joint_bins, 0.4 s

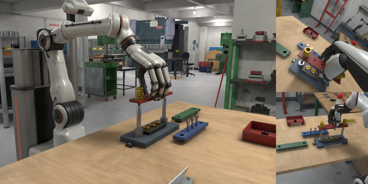R joints 6 -23 111 -9 64 -24, 502 14 1025, 2 9 -100, 100 -1 1, 41, tips 20 35 176, 30 99 178, 5 97 178, -18 95 173, -39 95 155. Torso joints 296. Base. Camera 905 -801 1202, -49 85 -19, 86 50 1

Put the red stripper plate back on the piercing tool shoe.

129 127 146 138 110 127 49 128 128 128 128 128 128 128 128 128 128 128 128 128 128 128 128 128 128 128
